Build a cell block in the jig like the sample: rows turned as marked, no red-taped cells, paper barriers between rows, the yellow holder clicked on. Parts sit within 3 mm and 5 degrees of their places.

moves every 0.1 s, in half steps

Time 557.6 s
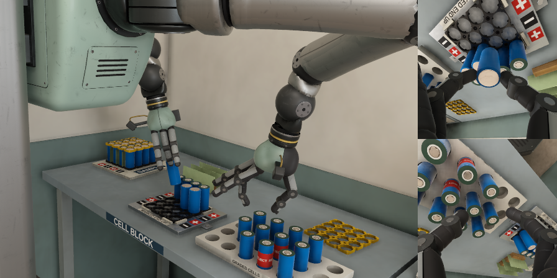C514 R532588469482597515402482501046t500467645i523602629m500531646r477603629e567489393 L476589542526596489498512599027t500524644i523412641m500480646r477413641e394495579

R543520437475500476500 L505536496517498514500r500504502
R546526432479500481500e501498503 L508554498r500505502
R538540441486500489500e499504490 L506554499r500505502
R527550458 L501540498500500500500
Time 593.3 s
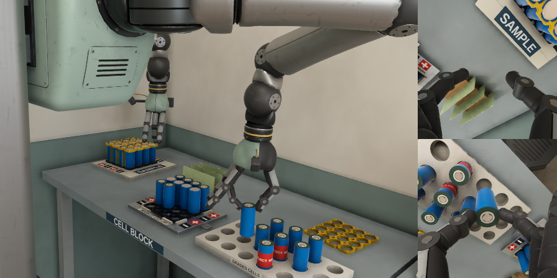C514 R525588472497600501400497503025t500478644i523585642m500520646r477584643e569486420 L460589605500600500503500600046t500533644i523397629m500469646r477398629e397488579

R465432539503502499500
R449462560504502501500e485476578
R438486574507502500500e476490599
R433498578508502498500e475502601
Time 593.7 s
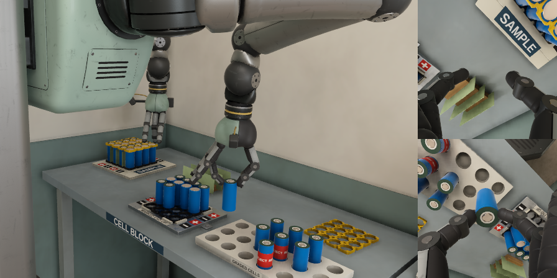C514 R514581486497600505400497504025t500478644i523585643m500520646r477584643e566480434 L460589605500600500503500600046t500533644i523397629m500469646r477398629e397489579

R432498575510504499500e466508597
R433500573510504499500e463510590
R434498572510502499500e460510584
R435496575512502500500e452508581
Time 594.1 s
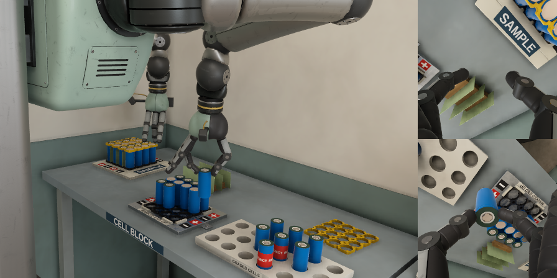C514 R499581504498599512400497506025t500478644i523585643m500520646r477584643e558482455 L460588605500600500503500600046t500533644i523397629m500469646r477398629e397488579

R434500576510504499500e449510579
R435500575509504501500e445510574
R438504574507502500500
R452530559506500499500
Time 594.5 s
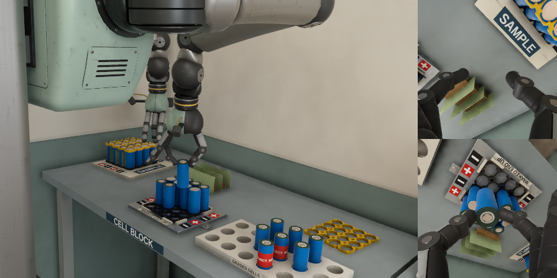C514 R485583521499598517400497508025t500478644i523585643m500520646r477584643e546484472 L460589605500600500503500600046t500533644i523397629m500469646r477398629e397488579

R466556545
R486568525
R501566510
R503554502
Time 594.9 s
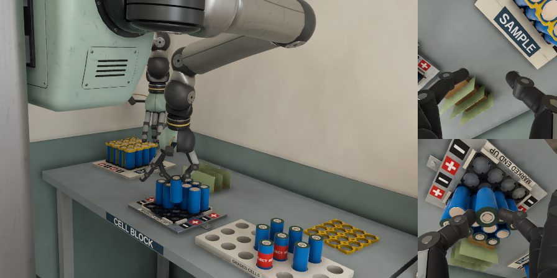C514 R482598526499598518400497508025t500478644i523585643m500520646r477584643e540494478 L460589605500600500503500600046t500533644i523397629m500469646r477398629e397488579

R502538501
R500518500
hold
hold
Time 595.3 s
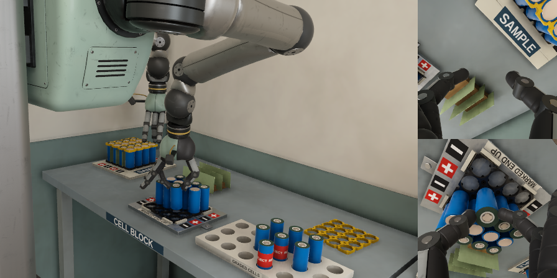C514 R482601527499598518400497508025t500478644i523585643m500520646r477584643e539498478 L460589605500600500503500600046t500533644i523397629m500469646r477398629e397488579

hold
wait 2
R502504501502500501500
R502510504503500502500
R502510501
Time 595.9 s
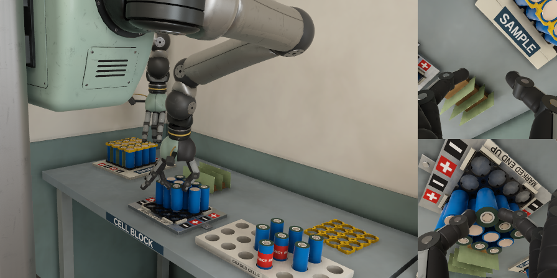C514 R482603528498598519400496508025t500478644i523585643m500520646r477584643e539499477 L460589605500600500503500600046t500533644i523397629m500469646r477398629e397488579

R501506498
R499502494
R498500492e500498500
R501498496496500499500e493492507
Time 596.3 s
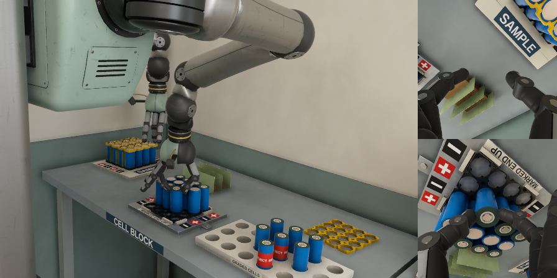C514 R482604528498598519400496508025t500478644i523585643m500520646r477584643e539500477 L460589605500600500503500600046t500533644i523397629m500469646r477398629e397488579

R499498502489500498500
R496500509483500496500
R497500512482502495500
R499498509488502497500
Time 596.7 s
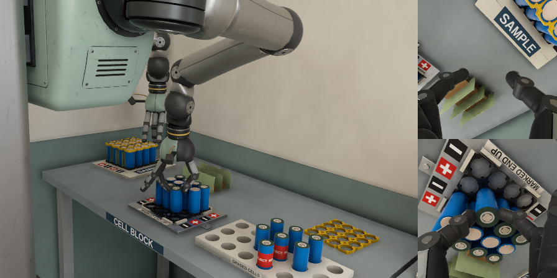C514 R482604529500600508400499509025t500478644i523585643m500520646r477584643e533499482 L460589605500600500503500600046t500533644i523397629m500469646r477398629e397488579

hold
hold
hold
hold
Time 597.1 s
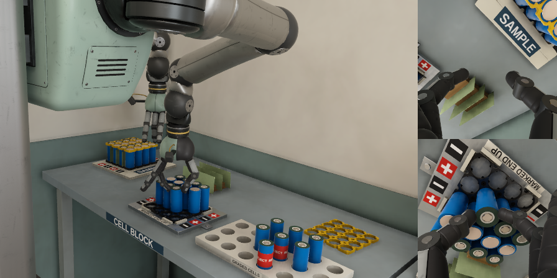C514 R482604530500600507400500509025t500478644i523585643m500520646r477584643e532499483 L460589605500600500503500600046t500533644i523397629m500469646r477398629e397488579

R499498497
Rt500513496i500502499m500480493r500502499
R497498498t500500501i500501500m500499500r500501500
Rt500499500m500501500
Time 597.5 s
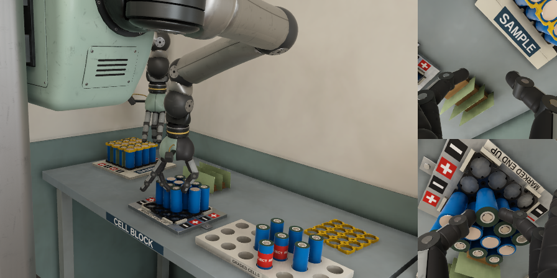C514 R482604530501600507400500509026t500477644i523585643m500521646r477584643e532499483 L460589605500600500503500600046t500533644i523397629m500469646r477398629e397488579

hold
R498494496t500500499i500499500m500500499r500499500
R499488497t500499499i500501500m500500499r500501500
R501472496t500495500i500503498m500505500r500503498
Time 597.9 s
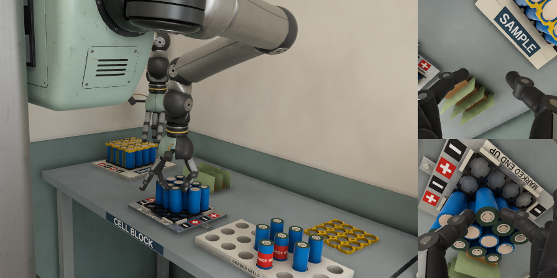C514 R481603530501600507400500509029t500475644i523584643m500522646r477584643e532498483 L460589605500600500503500600046t500533644i523397629m500469646r477398629e397488579

R503454495t500491500i500511493m500509500r500511493
R519446481499498502500i500511492m500508501r500511492
R543452456t500495500i500510493r500510493
R564468439499498502500r500505496
